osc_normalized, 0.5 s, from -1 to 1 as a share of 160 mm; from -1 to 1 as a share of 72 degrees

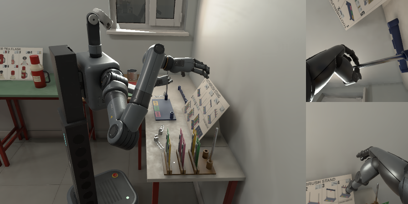R 393 -375 442, 75 11 -65, 45 -80 39, 96, tips 17 -13 122, 29 106 123, 6 107 125, -18 107 121. L 616 139 185, 82 57 -6, -55 76 -33, 0, tips 18 -33 107, 25 -54 109, 6 -45 64, -14 -42 57. Base. Camera -259 -1067 772, 47 75 -47, 86 -51 3

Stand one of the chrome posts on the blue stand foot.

[0.000, 0.000, 0.000, 0.000, 0.000, 0.000, -1.00, 0.000, 0.000, 0.000, 0.000, 0.000, 0.000, 0.000, 0.000, 0.000, 0.000, 0.000, 0.000, -0.006, -0.001, -0.150, 0.000, 0.000, 0.000, 0.99, 0.000, 0.000, 0.000, 0.000, 0.000, 0.000, 0.000, 0.000, 0.000, 0.000, 0.000, 0.000, 0.000, 0.000, 0.000]
